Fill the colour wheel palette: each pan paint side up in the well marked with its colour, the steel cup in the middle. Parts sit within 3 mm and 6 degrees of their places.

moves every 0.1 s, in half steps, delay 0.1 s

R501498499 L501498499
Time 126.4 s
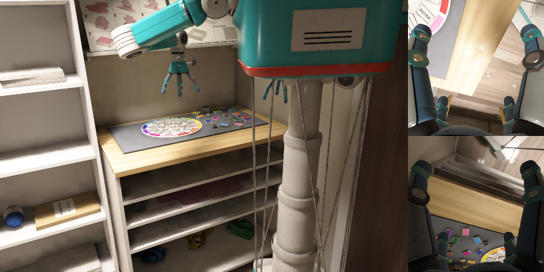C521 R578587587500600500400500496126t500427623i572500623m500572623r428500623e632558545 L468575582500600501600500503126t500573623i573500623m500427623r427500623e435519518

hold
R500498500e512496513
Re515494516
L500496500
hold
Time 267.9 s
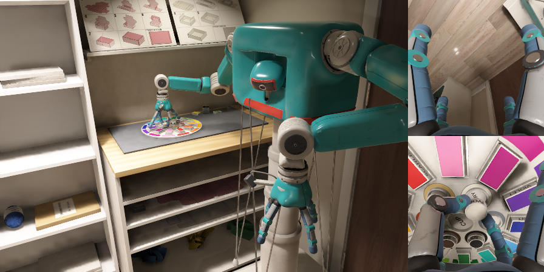C521 R443629632501600500430500572025t500481623i593500612m500519623r410500613e514582642 L540614392499600499456500590126t500573623i573500623m500427623r427500623e610543384

R501498501
hold
hold
R503502500
R504506498
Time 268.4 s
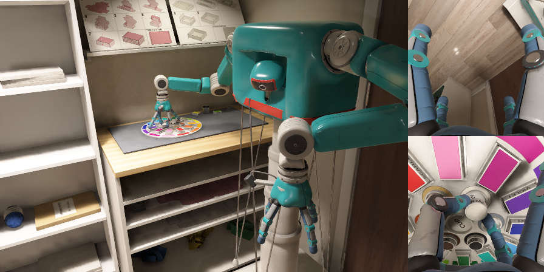C521 R443629631500600500431500572025t500481623i593500612m500519623r410500613e514582642 L540614392499600499456500590126t500573623i573500623m500427623r427500623e609543384

R501508499
R500508500
R500508500
R501506499
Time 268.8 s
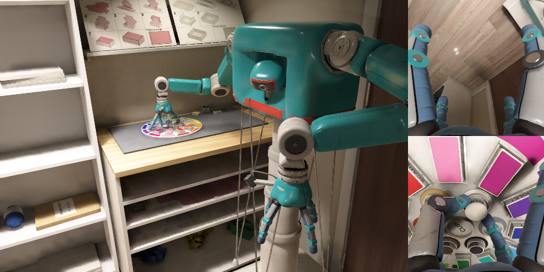C521 R443632631500600500431500572025t500481623i593500612m500519623r410500613e514583641 L540614392499600499456500590126t500573623i573500623m500427623r427500623e609543384

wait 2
Rt500502499m500498499
R501496501t500499500m500499500
Rt500498500m500501500
R500494500t500497500m500503500
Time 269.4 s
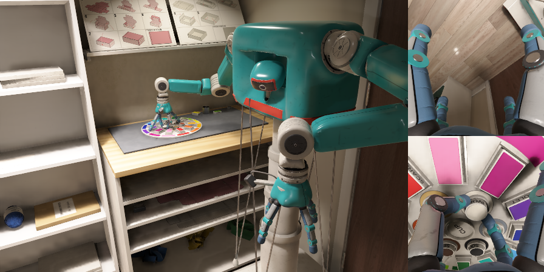C521 R443632631500600500431500572026t500480623i593500612m500520623r410500613e515583641 L540614392499600499456500590126t500573623i573500623m500427623r427500623e609543384

R500482500t500496500m500504500
R504470504t500492500i501500499m500508500r498500499
R518466519500502500500i502500498m500506500r496500497
R533466535t500496500i503500497r496500497
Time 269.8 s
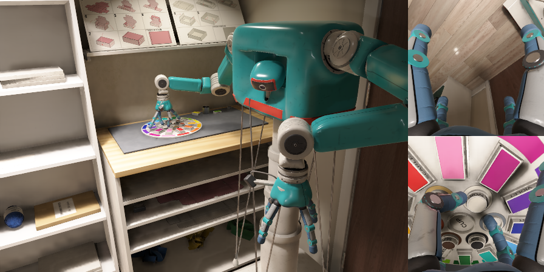C521 R444628632500600500431500572038t500474623i593500612m500525623r408500612e515582642 L540614392500600499456500590126t500573623i573500623m500427623r427500623e609543384

R553476558500504500500r497500497
R571490576500506500500r498500498
R583498587500508500500r498500498
R591498594500508500500r497500497
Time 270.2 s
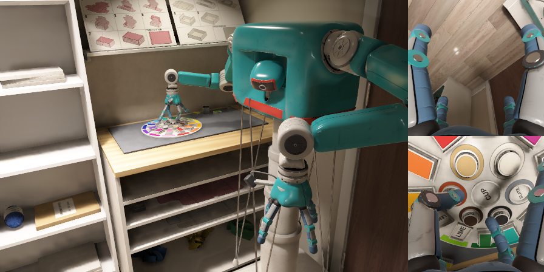C521 R456624645500600500433500575043t500472623i593500612m500528623r406500611e526579648 L540614392500600499456500590126t500573623i573500623m500427623r427500623e609543384

R594498596500508500500
R591498597500506500500
R591498597500506500500
R591498597500508500500
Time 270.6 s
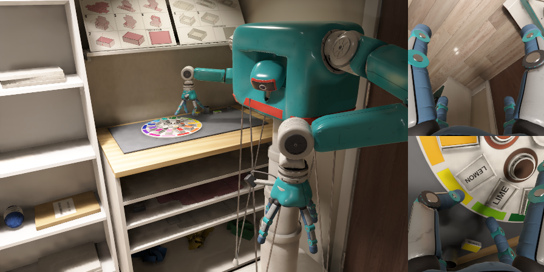C521 R476624667500600500438500578043t500472623i593500612m500528623r406500611e545574652 L540614392499600499456500590126t500573623i573500623m500427623r427500623e609543384

R592498595500508500500
R591498597501508499500
R589498595501508499500
R589498595500508500500
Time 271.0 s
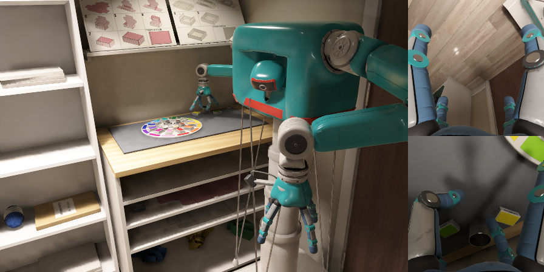C521 R496624688500600500443500582043t500472623i593500612m500528623r406500611e558568653 L540614392499600499456500590126t500573623i573500623m500427623r427500623e609543384

R591498597500508500500
R591498597501506501500
R591500594503506500500
R586506590501508499500
